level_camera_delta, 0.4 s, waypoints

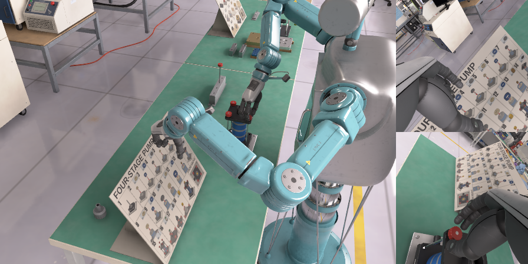R 203 786 1117, 0 100 1, -70 1 -72, 29, tips 15 25 124, 24 69 125, 6 69 125. L -81 675 782, 9 99 11, 79 0 -61, 44, tips 15 -6 124, 15 -87 125, 6 -44 74. Base. Camera 1783, 0 62 79, 100 0 0

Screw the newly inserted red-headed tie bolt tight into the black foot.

R497499500498444500501t499500500i500500500m500500500 L500500500500500500499t500500500i500500500m500500500 B500500500
